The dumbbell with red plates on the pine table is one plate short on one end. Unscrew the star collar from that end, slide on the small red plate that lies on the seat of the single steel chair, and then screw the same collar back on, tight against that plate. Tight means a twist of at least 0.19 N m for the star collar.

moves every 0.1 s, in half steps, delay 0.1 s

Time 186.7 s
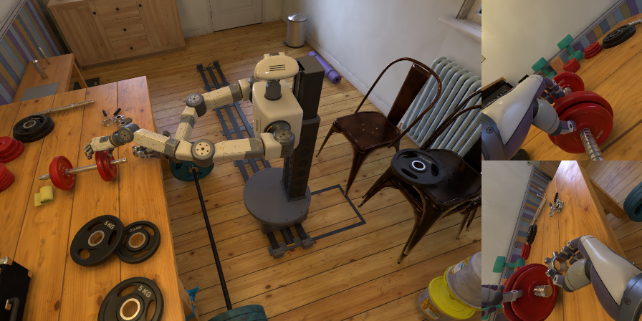C548 R362738487403500474476539589039t516526624i521576625m503583625r488576622l472578609e431721552 L331719467454589498588546508056t517490624i521421625m504417625r487422622l473420609e453705450

Rt501531488
hold
hold
L500500500500500500500
hold
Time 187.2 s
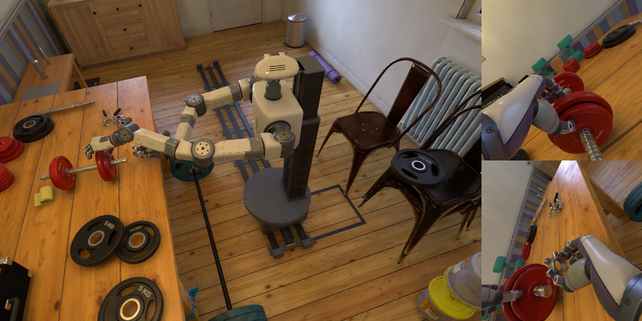C548 R362738487403500474476539589039t515526624i521576625m503583625r488576622l472578609e431721553 L331719467454589498588546508055t516490624i521421625m504417625r487422622l473420609e453705450

Lt499491500i500503500m500503500r500501500l500501500
Lr500503500l500502500
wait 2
L498504500
L500508498500500498500t499493499i500498500m500499500r500498500l500499500
L500512498t499498500i500494500m500497500r500494500l500494500
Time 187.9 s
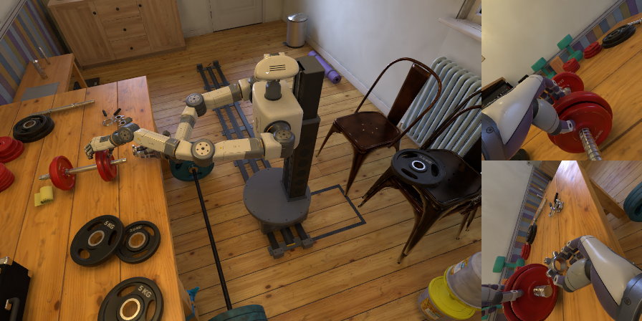C548 R362738487403500474476539589039t515526624i521576625m503583625r488576622l472578609e431721553 L331719467454589498589546508052t516489625i521424625m504420625r487425622l473422609e453705450

L500514498500502498500t499503500i500491500m500495500r500490500l500492500
Lt499505500m500495500l500495500
Lt499504500l500498500
Ll500498500
Lt500494500i500506500m500505500r500505500l500504500
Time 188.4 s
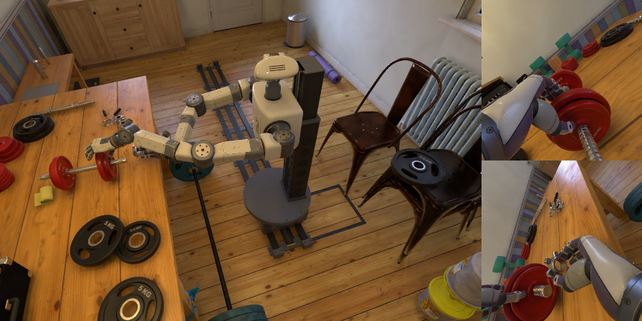C548 R362738487403500474476539589039t515526624i521576625m503583625r488576622l472578609e431721553 L331721467455589499589545507062t515492625i521415625m504415625r487415622l473415609e453706449

Lt500495500r500505500
Lt500495500m500505500r500505500
Lt500501500i500505500m500505500r500505500l500504500
Li500505500m500505500r500505500l500504500
Li500505500m500505500r500505500l500504500
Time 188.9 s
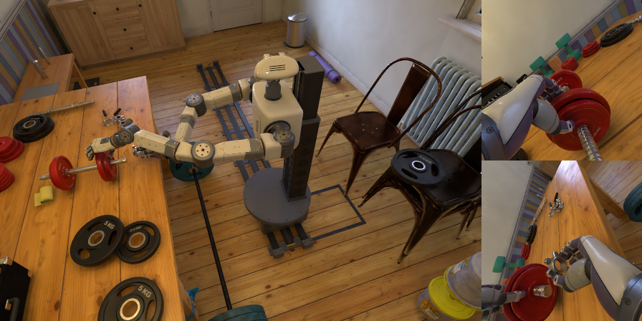C548 R362738487403500474476539589039t515526624i521576625m503583625r488576622l472578609e431721553 L331721467455589499589545507053t515489625i521422625m504420625r487421622l473419609e453706449

Li500504500m500505500r500505500l500504500
Li500504500m500505500r500506500l500504500
Li500504500m500505500r500506500l500504500
Rt501531489 Li500499500m500505500r500506500l500504500
Lm500505500r500506500l500505500
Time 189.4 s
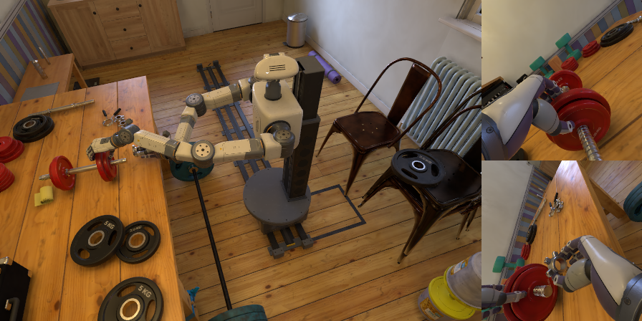C548 R362738487403500474476539589039t515526624i521576625m503583625r488576622l472578609e431721553 L331721467455589499589545507047t515490625i521428625m504429625r487429622l472426609e453706449

Lm500505500r500506500l500505500
Lt500495500i500502500m500501500r500501500
Lt501482498i500508499m500503498
Lt502469494i500515497m500507497r500500499
Lt503460489i500519495m500511496r500503499
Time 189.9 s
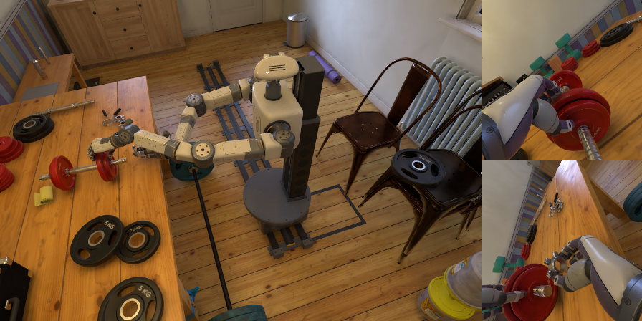C548 R362738487403500474476539589039t514526624i521576625m503583625r488576622l472578609e431721553 L331721467455590499589545507042t515487624i521428625m504432625r487433622l472432609e453706449

Lt503462490r501506498
Lt503461489i499522494m500514496r501508498l500503500
hold
Lt502460488
Li500521494m501513495
hold
Ll501503499
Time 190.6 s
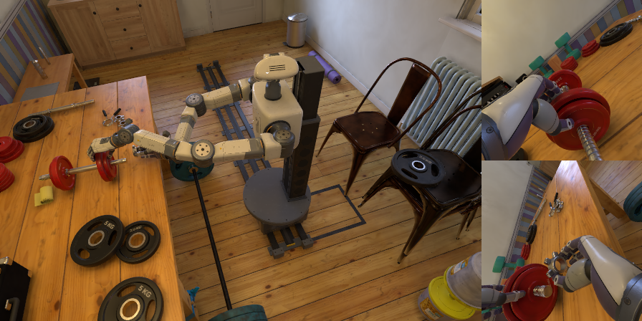C548 R362738487403500474476539589039t514526624i521576625m503583625r488576622l472578609e431721553 L331721467456590499590544507040t516486624i521429625m504433626r488435622l472435609e453706450

hold
hold
Ll500501500
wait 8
Ll501500500
Lt501460488
Ll501501500
hold
hold
hold
hold
hold
Rt503531488i498488498m503479494
hold
Ll500501500
hold
hold
Ll501500500
hold
hold
Ll500501500
hold
hold
Ll501500500
hold
hold
Rt504531489 Ll500501500
hold
hold
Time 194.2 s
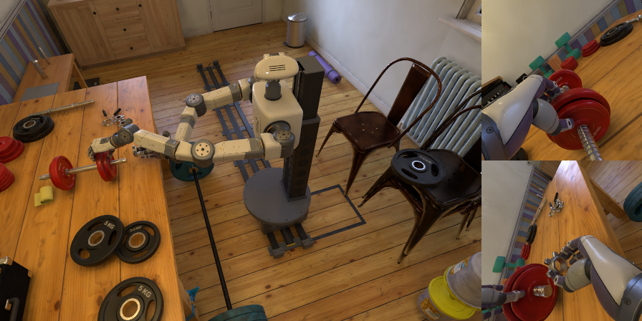C548 R362738487403500474476539589039t514526624i521576625m504584625r488576622l472578609e431721553 L331721467456590499590544507040t516486624i521429625m504433626r488434622l472436609e453706450

Ll501500500
hold
hold
Ll500501500
hold
hold
Ll501500500
Lt500460488
hold
Ll500501500
hold
hold
Ll501500500
hold
hold
hold
Ll500501500
hold
hold
Ll501500500
hold
hold
Li499522493m500514494
Ll500501500
hold
hold
Lt501460488l501500500
hold
hold
hold
hold
hold
Lr500506498
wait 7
Lt500460488
hold
hold
hold
hold
Ll500501500
hold
hold
Ll501500500
Ll501499500
hold
Ll500501500
hold
hold
Ll501500500
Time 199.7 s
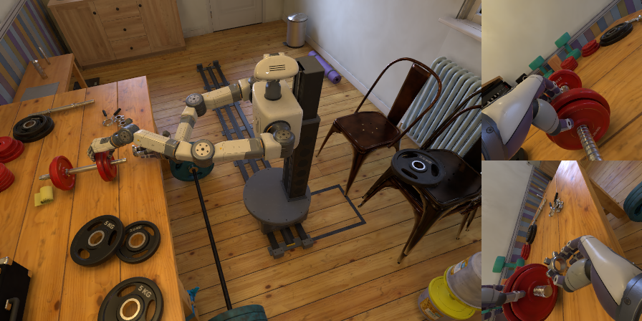C548 R362738487403500474476539589039t515526624i521576625m504583625r488576622l472578609e431721553 L331721467456590499590544507040t515486624i520429625m504433626r487434622l472435609e453706450

hold
hold
Ll500501499
hold
hold
Ll501501500
Rt503532488m501480495
Lm501514494
hold
Lt500460488
hold
hold
hold
Ll500501500
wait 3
Ll501500500
Lr501506499
hold
Ll500501500
Rt502531488m502479495 Lr501507498
hold
hold
R502498492492500498500 Lt499475495i500513497m501509497r500504499
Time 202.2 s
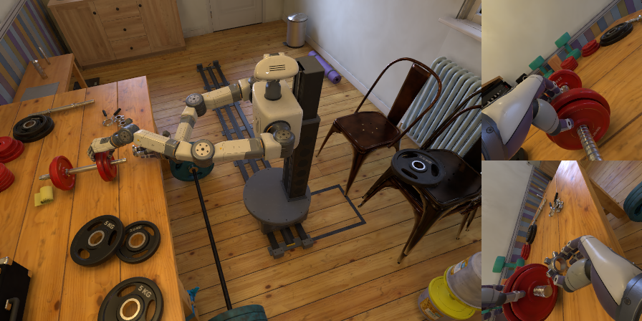C548 R362738487403500474476539589039t515526624i520576625m503583625r488576622l472578609e431721553 L331721467456590499590544507040t515486624i520429625m504433626r487435622l471436609e453706450

R502498484482500496500 Lt500496500i500502500m500502500r500501500
R502498474475500494500 L500498500t500502500i500498500m500498500r500498500l500498500
R500498471469500493500 L500496500t500503500i500496500m500496500r500496500l500496500
R501498467467500493500 L498494500t500505499i500493500m500490499r500489499l500492500
R503498468465500492500 L496492499t500491500i501501500m500502499r500502499l501499500
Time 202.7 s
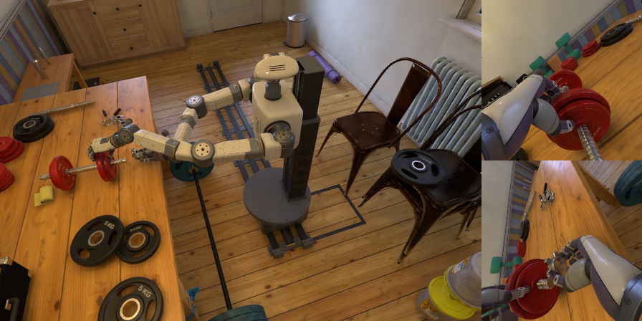C548 R362737482403499474479556580039t515526624i520577625m503584625r488576622l472578609e432722550 L331721467456590499589544507047t515489625i520426625m504430626r487431623l471433609e453706449

R501498467465500492500 L496492499t501478497i501510498m500509498
R500498471467500493500e504496482 L498494500t502464493i500518496m500514497r501508499
R497498475475500494500e503488486 Lt504455487i500520495m500512496
R492498482482500496500e502484490
R489500487 L496494499r500505499
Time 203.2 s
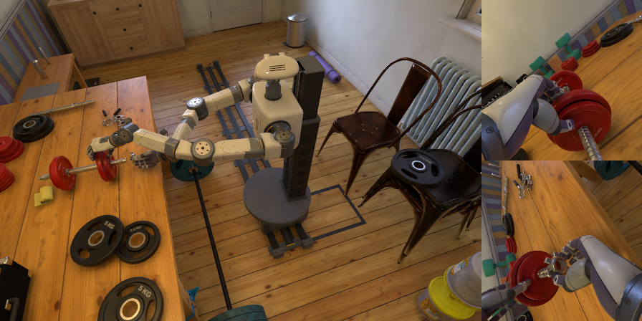C548 R362737474403498475483576562039t515526624i520577625m503584625r488576622l472578609e434722546 L331720467456590499590544507040t516487624i521430625m504433625r488434622l472433609e453705451

R485500493 Lt503457487
R487500495
R488500497 Li499517495
R492500498 Lr501505499
Lm501510497
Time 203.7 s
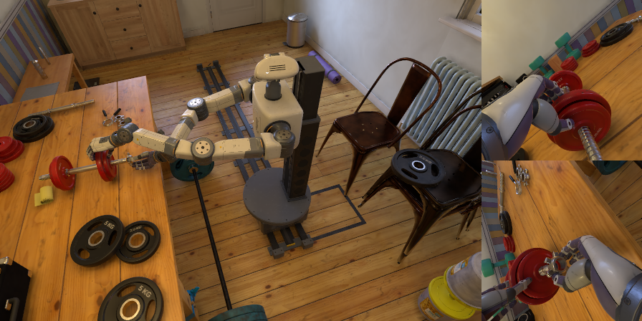C548 R359737473403498475483578560039t515526624i520577625m503584625r488576622l472578609e435720543 L331720467457590499590543507040t516487625i521430625m503433625r487435622l472433609e453705451

hold
Lr500504499
Rt501531489
hold
Lr500503499
R500500500
